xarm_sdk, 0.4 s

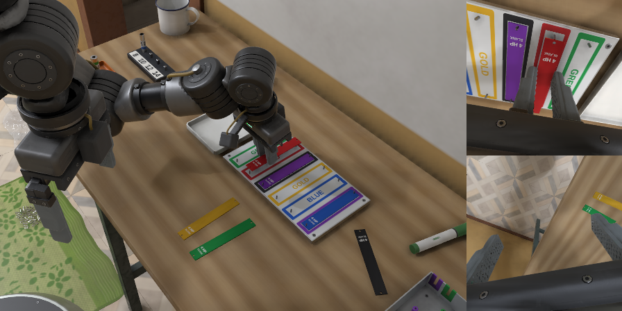R 457 8 274, 0 0 -100, 0 100 0, 110. L 617 356 40, 12 16 -98, -79 61 0, 19. Camera 734 -327 746, -18 67 -72, 97 26 0
right.set_servo_cartesian([457.1, 8.0, 274.3, -180.0, 0.0, 179.9])
right.set_gripper_position(850)
left.set_servo_cartesian([617.1, 355.6, 40.2, 180.0, 11.6, -127.6])
left.set_gripper_position(145)

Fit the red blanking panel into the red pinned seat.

right.set_servo_cartesian([457.0, 8.2, 274.4, -180.0, 0.0, 179.9])
left.set_servo_cartesian([616.5, 355.9, 31.2, 180.1, 11.6, -127.6])
left.set_gripper_position(0)
